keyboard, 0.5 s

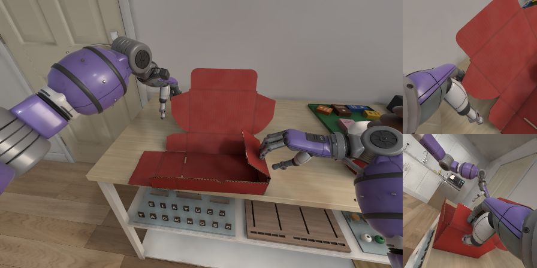R 189 346 343, -54 82 20, -77 -57 29, 33, tips 15 23 125, 21 73 125, 4 70 125, -12 70 122. L -104 286 539, 2 100 5, -38 5 -92, 89, tips 15 5 124, 21 -99 125, 4 -99 125, -13 -99 121. Base. Camera 1197, 0 60 80, 100 0 0

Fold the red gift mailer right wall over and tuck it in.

R> s1 x1 index 0 -3 0 L> d22 r11 s28 x1
